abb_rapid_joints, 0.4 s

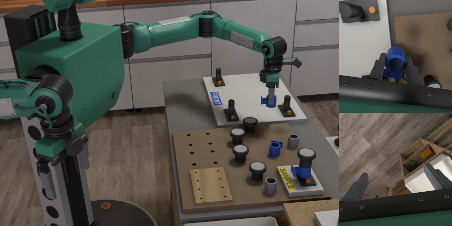R joints 8 110 7 110 114 -96 21, 424 -511 331, 0 0 -100, 0 100 0, 110. L joints 87 59 -88 88 -91 89 46, 631 418 127, 1 -1 -100, 28 -96 1, 37. Torso joints 549. Base. Camera 1037 -1128 942, -42 77 -48, 89 46 -5
T_ROB_R: MoveAbsJ [7.7,110.2,6.7,109.6,114.1,-96.4,20.8], vmax, fine, tool0;
T_ROB_R: g_MoveTo 110.0;
T_ROB_L: MoveAbsJ [87.4,58.9,-88.0,88.0,-91.2,89.1,45.5], vmax, fine, tool0;
T_ROB_L: g_MoveTo 36.8;
Set_torso [548.9];
Set_base [0.0,0.0,0.0];

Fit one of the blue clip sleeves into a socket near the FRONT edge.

T_ROB_R: MoveAbsJ [7.5,110.4,6.9,109.5,114.2,-96.4,20.8], vmax, fine, tool0;
T_ROB_L: MoveAbsJ [89.9,72.1,-88.8,98.2,-89.5,90.7,45.7], vmax, fine, tool0;
T_ROB_L: g_MoveTo 26.5;
Set_base [0.1,0.0,0.0];
